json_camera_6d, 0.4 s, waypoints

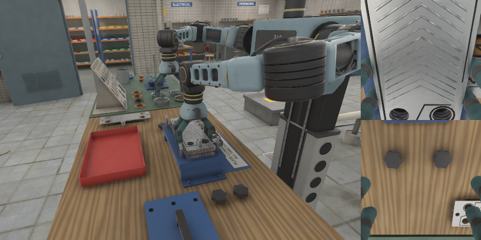R -44 -128 929, 4 91 41, -97 14 -22, 103, tips 19 -59 131, 19 59 131, -19 59 131, -19 -59 131. L 45 63 703, 4 91 42, 97 -14 22, 83, tips 19 50 131, 19 -50 132, -19 -50 132, -19 50 132. Base. Camera 1291, -3 -91 -41
{"right": {"position": [-0.044, -0.128, 0.929], "rotation": [0.256, 0.387, -0.886, -0.966, 0.138, -0.218], "gripper": 0.103, "thumb": [0.019, -0.059, 0.131], "index": [0.019, 0.059, 0.131], "middle": [-0.019, 0.059, 0.131], "ring": [-0.019, -0.059, 0.131]}, "left": {"position": [0.045, 0.063, 0.703], "rotation": [-0.255, -0.394, 0.883, 0.966, -0.137, 0.218], "gripper": 0.083, "thumb": [0.019, 0.050, 0.131], "index": [0.019, -0.050, 0.132], "middle": [-0.019, -0.050, 0.132], "ring": [-0.019, 0.050, 0.132]}, "base": [0.000, 0.000, 0.000]}

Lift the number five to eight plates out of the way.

{"right": {"position": [-0.044, -0.128, 0.929], "rotation": [0.256, 0.386, -0.886, -0.966, 0.138, -0.218], "gripper": 0.103, "thumb": [0.019, -0.060, 0.131], "index": [0.019, 0.060, 0.131], "middle": [-0.019, 0.060, 0.131], "ring": [-0.019, -0.059, 0.131]}, "left": {"position": [0.044, 0.047, 0.695], "rotation": [-0.257, -0.437, 0.862, 0.966, -0.132, 0.221], "gripper": 0.068, "thumb": [0.019, 0.020, 0.129], "index": [0.019, -0.006, 0.125], "middle": [-0.019, -0.006, 0.125], "ring": [-0.019, 0.006, 0.125]}, "base": [0.000, 0.000, 0.000]}
